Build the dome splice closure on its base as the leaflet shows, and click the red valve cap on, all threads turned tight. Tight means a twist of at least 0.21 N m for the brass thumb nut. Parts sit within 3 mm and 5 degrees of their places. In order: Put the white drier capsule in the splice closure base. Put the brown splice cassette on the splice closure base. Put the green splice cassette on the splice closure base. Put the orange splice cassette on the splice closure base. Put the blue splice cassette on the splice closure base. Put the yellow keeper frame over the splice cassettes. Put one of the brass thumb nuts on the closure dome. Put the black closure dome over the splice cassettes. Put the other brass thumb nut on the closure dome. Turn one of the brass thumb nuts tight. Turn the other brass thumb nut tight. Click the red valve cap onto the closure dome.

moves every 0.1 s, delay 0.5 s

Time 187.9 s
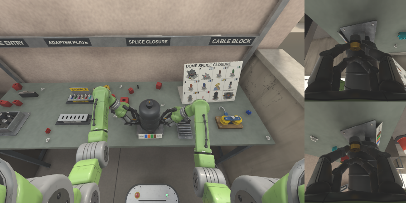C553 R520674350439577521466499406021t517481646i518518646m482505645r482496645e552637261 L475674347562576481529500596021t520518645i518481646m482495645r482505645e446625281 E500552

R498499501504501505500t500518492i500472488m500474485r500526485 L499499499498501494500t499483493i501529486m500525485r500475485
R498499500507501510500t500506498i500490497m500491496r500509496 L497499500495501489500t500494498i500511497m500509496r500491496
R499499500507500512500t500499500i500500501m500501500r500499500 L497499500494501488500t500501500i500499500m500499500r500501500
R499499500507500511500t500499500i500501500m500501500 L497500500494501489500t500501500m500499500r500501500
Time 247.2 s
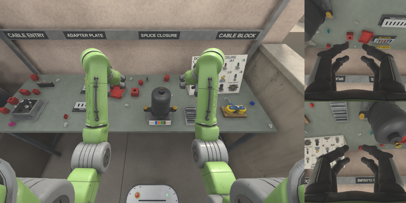C553 R548618369500587550400500500030t518477647i518523647m482523647r482477647e549615279 L454618368499587549400500500032t518524647i518476647m482476647r482524647e452610275 E500552

hold
hold
R506504496500502500500
R514512494500504500500 L499498496
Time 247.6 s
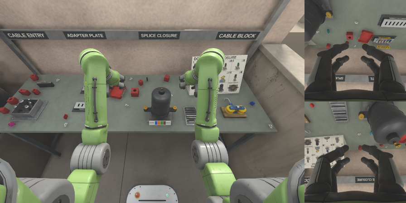C553 R548617369500586550400500500030t518477647i518523647m482523647r482477647e550615281 L454617368500586550400500500032t518524647i518476647m482476647r482524647e453610276 E500552

R525523494500506500500
R534531495500508500500
R539536496500510500500
R540537496500511500500
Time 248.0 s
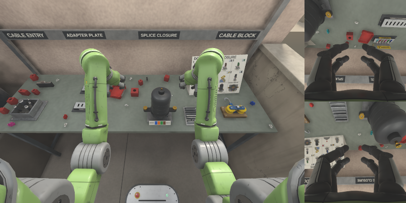C553 R548618369500587550400500500030t518477647i518523647m482523647r482477647e549615280 L453618368500587550400500499032t518524647i518476647m482476647r482524647e452610275 E500552

R539536495501510500500
R538535494501510499500
R538536493500510499500
R538535494500510500500
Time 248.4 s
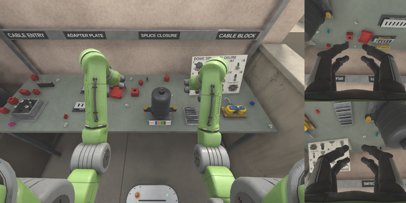C553 R558626368504587549400500508030t518477647i518523647m482523647r482477647e552620277 L454617368500587550400500500032t518524647i518476647m482476647r482524647e453610276 E500552

R539535495500511500500
R539535495500511499500
R538536495500510499500
R538535495501510499500
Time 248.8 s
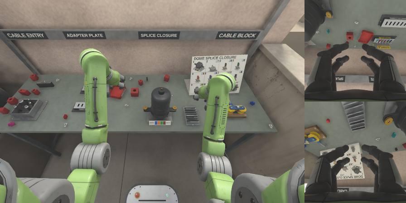C553 R575642366511587549403500523030t518477647i518523647m482523647r482477647e556628270 L453617368500587550400500500032t518524647i518476647m482476647r482524647e452610275 E500552

R533531495501509500500
R526524495500507500500
R515513497500504499500
R505505499
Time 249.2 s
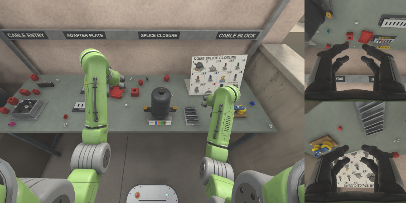C553 R591658364518587546407500538030t518477647i518523647m482523647r482477647e558632267 L453617368500587550400500500032t518524647i518476647m482476647r482524647e452610276 E500552

R500500499
hold
hold
hold
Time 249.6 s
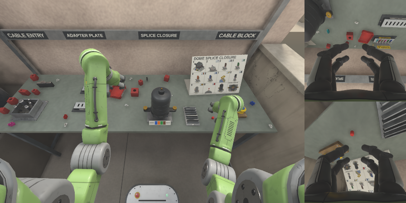C553 R606671362524587543413500549030t518477647i518523647m482523647r482477647e561635266 L453617368500587550400500500032t518524647i518476647m482476647r482524647e452610275 E500552

hold
R498498499
hold
hold
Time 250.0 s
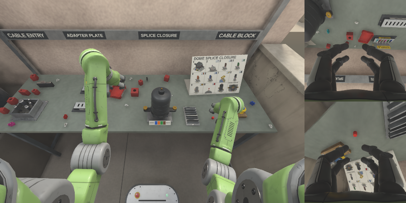C553 R607673362525587543413500550030t518477647i518523647m482523647r482477647e561635266 L453617368500587550400500499032t518524647i518476647m482476647r482524647e452610275 E500552

hold
R503510503
R506521509
R509533514
R511538516
R508534511
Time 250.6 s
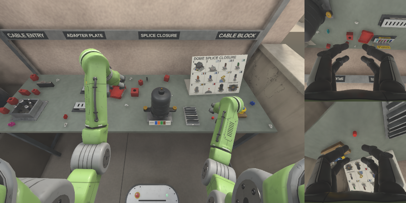C553 R607672362525587543413500550030t518477647i518523647m482523647r482477647e561635266 L453617368500587550400500499032t518524647i518476647m482476647r482524647e452610275 E500552

R503525505
R500517500
R499510499
R500504499
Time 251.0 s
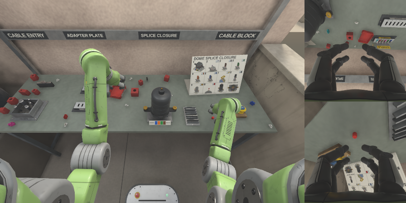C553 R609681366525587543413500550030t518477647i518523647m482523647r482477647e562635269 L453617368500587550400500499032t518524647i518476647m482476647r482524647e452610276 E500552

hold
hold
hold
R499500498t500506500i500494500m500495500r500505500
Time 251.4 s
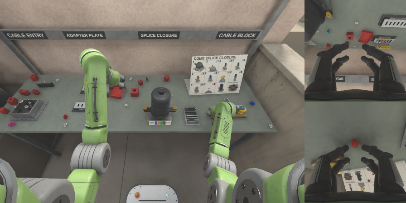C553 R611693369525587543413500550030t518477647i518523647m482523647r482477647e564636271 L453617368500587550400500499032t518524647i518476647m482476647r482524647e452610275 E500552

R499501496
R499501497t500506500m500495500r500505500
Rt500506500i500494500m500494500r500505500
Rt500506500i500494500m500495500r500505500
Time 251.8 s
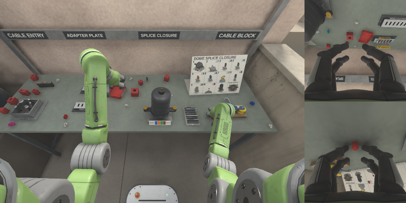C553 R611694369525587543413500550030t518477647i518523647m482523647r482477647e564636272 L453617368500587550400500499032t518524647i518476647m482476647r482524647e452610275 E500552

Rt500506500m500494500r500505500
Rt500501500i500499500m500494500r500505500
Rm500494500r500505500
Rt500500499m500494500r500505500
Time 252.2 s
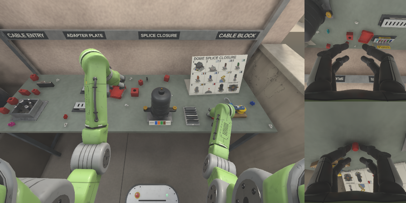C553 R611694369525587543413500550020t518483647i518519647m482519647r482481647e564636271 L453617368500587550400500499032t518524647i518476647m482476647r482524647e452610275 E500552

Rm500494500r500505500
Rr500505500
Rt500502499i500498499m500498499r500501499
Rt500507497i500491496m500492495r500508496
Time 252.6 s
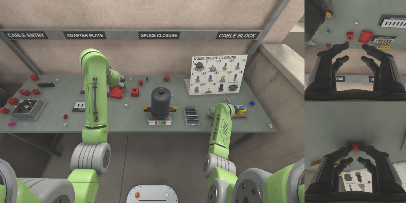C553 R611694369525587543413500550013t518487647i518516647m482512647r482487647e564636271 L453617368500587550400500499032t518524647i518476647m482476647r482524647e452610276 E500552

Rt500512495i500483493m500485491r500515492
R500498499t500514494i500479491m500481490r500519490
R500493499
R499479499t500511496i500483494m500485493r500515493
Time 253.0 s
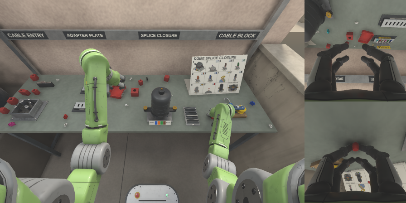C553 R611694369525587543413500550014t518487647i518516647m482506647r482492647e564636271 L453617368500587550400500499032t518524647i518476647m482476647r482524647e452610276 E500552

R496465499500499500500t500507497i500490497m500491496r500509496
R485457500500496500500i500491497m500492496r500508496
R474455501500493500500i500488495m500490495r500510495
R468455502500491500500t500509496i500486494m500488494r500512494
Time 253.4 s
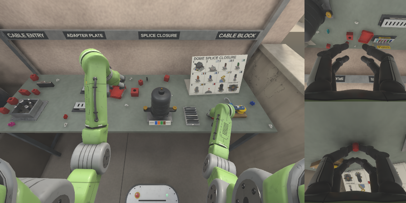C553 R611695368525587543413500550010t518488646i518515646m482504645r482493646e564636271 L453617368500587550400500499032t518524647i518476647m482476647r482524647e452610275 E500552

R466455503500490500500t500511495i500484493m500486493r500514493
R465456503500489501500t500512495i500482493m500484492r500516492e495494505
R465457502500489501500t500514494i500481492m500482491r500518491e496493507
R463459502499489500500e495492509
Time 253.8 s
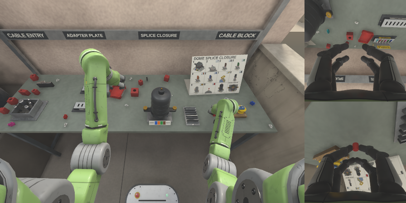C553 R609682368524587544412500548011t518488646i518515646m482505646r482493646e563635270 L453617368500587550400500499032t518524647i518476647m482476647r482524647e452610275 E500552

R460460503499489500500
R457464503500489501500t500513494
R454467503500489501500
R452471503500489501500
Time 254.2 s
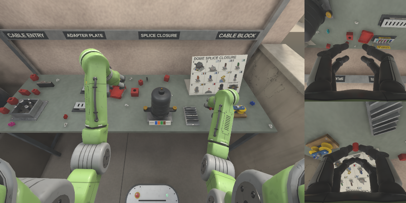C553 R595663370518586547406500535010t518488646i518514646m482504646r482493645e560632271 L453617368500587550400500499032t518524647i518476647m482476647r482524647e452610276 E500552

R450474504500490500500
R450476504500490500500
R450476503500489501500t500511495i500483493m500486492r500515493
R450476503500489501500t500510496i500485494m500488493r500513494
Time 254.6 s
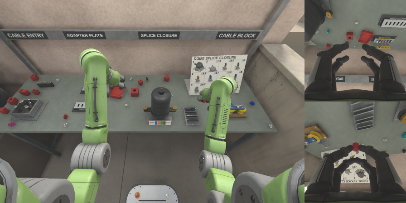C553 R579647371510587549402500520010t518489646i518514646m482504646r482493645e557629273 L453617368500587550400500499032t518524647i518476647m482476647r482524647e452610275 E500552

R450477503500490501500t500506498i500492497m500493497r500507497
R450477503500490500500
R450477503500489500500
R450476503500489501500i500491497
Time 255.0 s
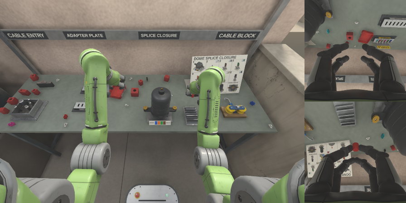C553 R558636373503586550400501506010t518489646i518514646m482504646r482493645e552624277 L453617368500587550400500499032t518524647i518476647m482476647r482524647e452610275 E500552

R453478503500490501500
R463486502500492500500
R475497501500495500500
R488506500
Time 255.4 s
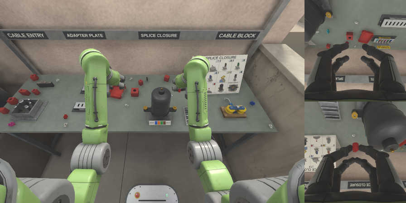C553 R536627375496587550400500491011t518488647i518515646m482505646r482493646e546618282 L453617368500587550400500499032t518524647i518476647m482476647r482524647e452610275 E500552

R497508499500499501500
R501506498
hold
hold
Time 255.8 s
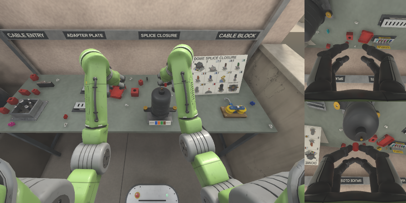C553 R517618376489587549403500477011t518488647i518515646m482505646r482493646e539612287 L454617368500587550400500499032t518524647i518476647m482476647r482524647e453610275 E500552

hold
hold
hold
R501499499
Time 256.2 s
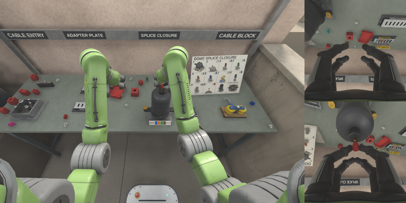C553 R514621376487587548403500474011t518488647i518515646m482505646r482493646e538613287 L453617368500587550400500499032t518524647i518476647m482476647r482524647e452610275 E500552

R502499499
hold
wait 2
R500501498
R501502498499500499500
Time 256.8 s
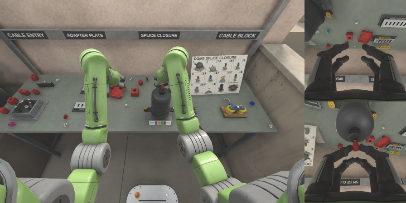C553 R514621376487587548403500474011t518488647i518515646m482505646r482493646e538613287 L453617368500587550400500499032t518524647i518476647m482476647r482524647e452610275 E500552

R501503498
R501503499
R501504499
R501504499
R500504499
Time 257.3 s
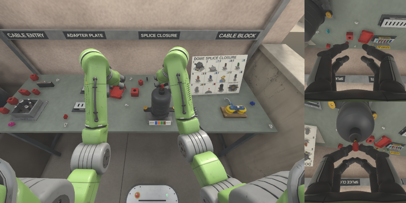C553 R514621376487587548403500474011t518488647i518515646m482505646r482493646e538613286 L453617368500587550400500499032t518524647i518476647m482476647r482524647e452610275 E500552

R500504499
R500505498
R501505498
R501504499e500505502
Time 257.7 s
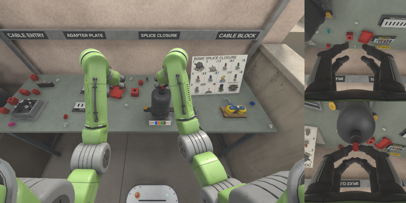C553 R514623376488587547403500474011t518488647i518515646m482505646r482493646e538614286 L453617368500587550400500499032t518524647i518476647m482476647r482524647e452610275 E500552

hold
Rt500507497i500489496m500490496r500510496
Rt500509496i500486495m500488494r500511495
Rt500510495i500484494m500487493r500513494
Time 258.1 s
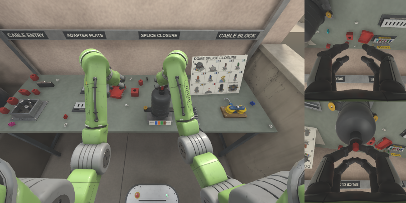C553 R514625376488587547403500474011t518488647i518515646m482505646r482493646e539615286 L453617368500587550400500499032t518524647i518476647m482476647r482524647e453610275 E500552

Rt500505498i500492497m500493497r500507497
R501499498t500499500i500500501m500501500r500501500
Ri500501500r500499500
Rt500498500i500501500m500502500r500498500
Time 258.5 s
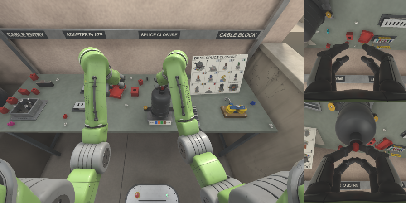C553 R514625376488587547403500474011t518488646i518515647m482505646r482493646e539615286 L454616368500587550400500500032t518524647i518476647m482476647r482524647e453609275 E500552

Rt500498500i500502499m500502500r500498500
Rt500497500i500502500m500503500r500497500
R500498499t500492500i500508499m500513500r500489500
R500497499t500494500i500507500m500513500
R500494499i500504500r500491500
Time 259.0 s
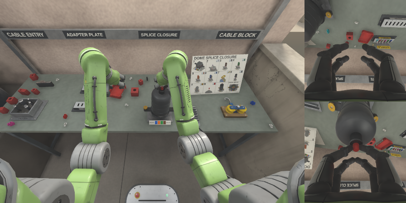C553 R514625376488587547403500474013t518487646i518517647m482506646r482492646e538615286 L454616368500587550400500499032t518524647i518476647m482476647r482524647e453609276 E500552

R500489499t500499500i500499500
R502487499i500497500
R506488500
R510492501
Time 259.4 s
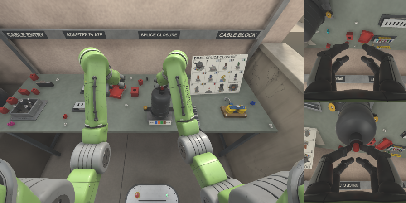C553 R514625376488587547403500474020t518484646i518520647m482510646r482488646e538615286 L453616368500587550400500499032t518524647i518476647m482476647r482524647e452609276 E500552

R512497502
R511500501
hold
hold
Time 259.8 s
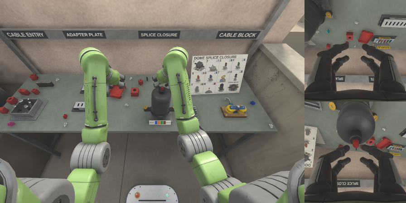C553 R514621376488587547403500474027t518480646i518523647m482520646r482479646e538613287 L453616368500587550400500499032t518524647i518476647m482476647r482524647e452609276 E500552

hold
hold
hold
R501501499
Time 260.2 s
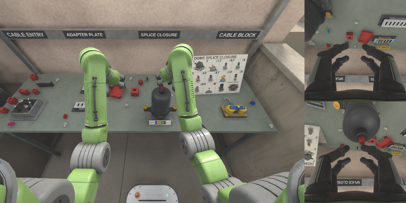C553 R519620377488587547403500474026t518480646i518521646m482520646r482479646e540612288 L453616368500587550400500499032t518524647i518476647m482476647r482524647e452609276 E500552

R501504499
R500506499
R500506499
R501508499
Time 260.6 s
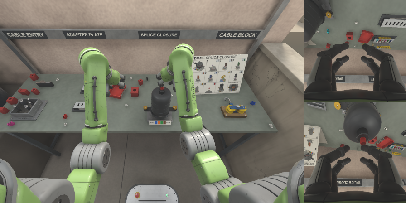C553 R519620377488587547403500474026t518480646i518521646m482520646r482479646e540612288 L453616368500587550400500499032t518524647i518476647m482476647r482524647e452609276 E500552

R501511499
R502513499i500502502
R502516499
R503518500i500505503
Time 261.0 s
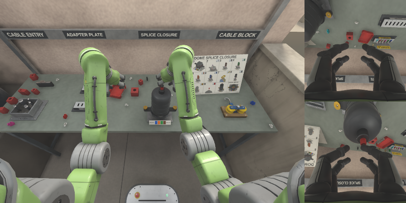C553 R519621377488587547403500474025t518480646i518521646m482520646r482479646e540613287 L453616368500587550400500499032t518524647i518476647m482476647r482524647e452609276 E500552

R503520500i500506504
R504522500i500507505
R504524500i500508507
R505526500i500510508
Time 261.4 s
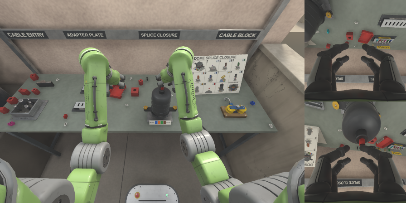C553 R519622378487587548403499474022t518480646i518518644m482520646r482479646e541613288 L454616368500587550400500499032t518524647i518476647m482476647r482524647e453609276 E500552

R505527500i500512508
R506528500i500513509
R506529500i500515510
Ri500517510
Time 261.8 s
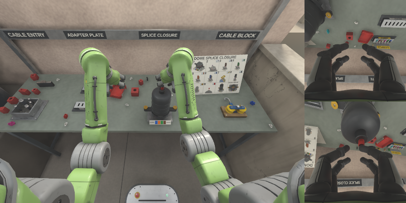C552 R518622378486586548403499475021t518480646i518516642m482520646r482479646e541614288 L454616369500587550400500499032t518524647i518476647m482476647r482524647e453609277 E500552

R506530500i500517510
hold
Ri500518509
Ri500518509
hold
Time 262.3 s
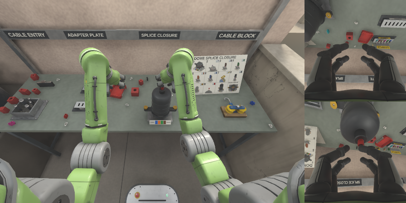C552 R518622379485586549403498475020t518480646i518515642m482520646r482479646e541614289 L454616369500587550400500499032t518524647i518476647m482476647r482524647e453609278 E500552

Ri500519509
hold
Ri500520509
hold
Ri500520509
hold
R505532500i500521509
R505533500
hold
R505534500i500522509
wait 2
Ri500523509
hold
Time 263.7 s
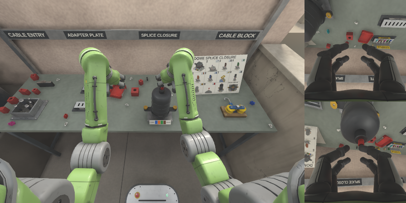C552 R518622379485586549403498475021t518479646i518516643m482520646r482479646e541614289 L454616369500586550400500499032t518524647i518476647m482476647r482524647e453609278 E500552

hold
R504528501497499495500
R504522501i500524508
R503517502497500495500i500524508
R502511502498500495500
R501506502498500495500
R500503503
R499504502
Ri500512502
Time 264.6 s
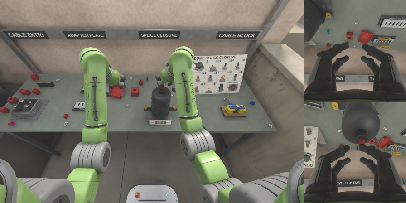C552 R519622379486587547403499474023t518479646i518518644m482520646r482479646e541613289 L454616369500587550400500499032t518524647i518476647m482476647r482524647e453609277 E500552

Ri500499500
Ri500487497
Ri500484496
Ri500486496
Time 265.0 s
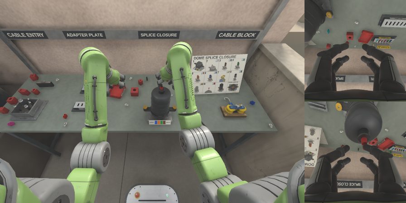C553 R519620379490589545403502474035t518479646i518530650m482520646r482479646e539610290 L453616369500587550400500499032t518524647i518476647m482476647r482524647e452609277 E500552

Ri500487496
R502500499i500486495
R503500498i500485495
Ri500485495
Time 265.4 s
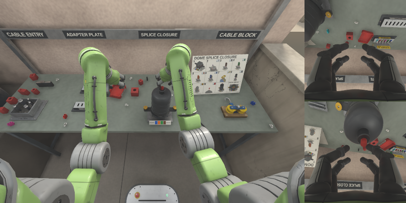C553 R519622378491589545403503474037t518479646i518533650m482520646r482479646e539611289 L453616368500587550400500500032t518524647i518476647m482476647r482524647e453609275 E500552

Ri500484495
Ri500484495
R505501498i500483495
R505503499i500482495
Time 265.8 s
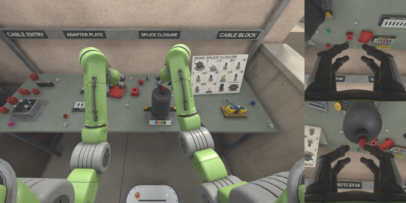C553 R519622378491589545403503475032t518479646i518528648m482520646r482479646e539611289 L454616368500587550400500499032t518524647i518476647m482476647r482524647e453609275 E500552

R505506499i500481494
R506508498i500480494
R507509498
R508511499i500480495
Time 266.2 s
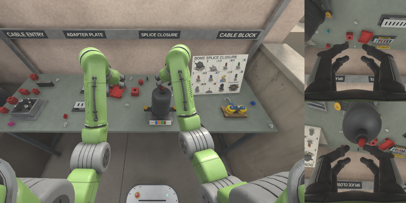C553 R518622378491589545403503475031t518479646i518527647m482520646r482479646e540611288 L454616368500587550400500499032t518524647i518476647m482476647r482524647e453609275 E500552

R508513499i500480495
R509514498i500479495
R509511499500499498500i500477494
R509514499i500476493
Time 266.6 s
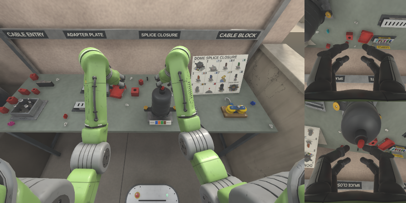C553 R518623378490588546403502475029t518479646i518525646m482520646r482479646e540612288 L454616368500587550400500499032t518524647i518476647m482476647r482524647e453609276 E500552

R509517499i500475493
R510520499i500475493
R511522499i500475494
R512524499i500475495
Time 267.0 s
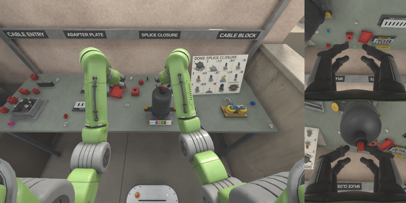C553 R518625378489588546403501475031t518479646i518526647m482520646r482479646e541614288 L454616368500587550400500499032t518524647i518476647m482476647r482524647e454609276 E500552

R513526499
R513528499
Ri500475496
R513529499i500475497
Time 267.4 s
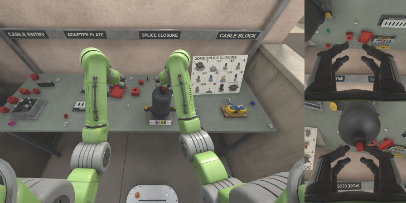C553 R518626379488588547403500475028t518479646i518523645m482520646r482479646e541614288 L454616369500587550400500499032t518524647i518476647m482476647r482524647e454609277 E500552

R514529499
R514530499
R514531500i500476497
Ri500477497
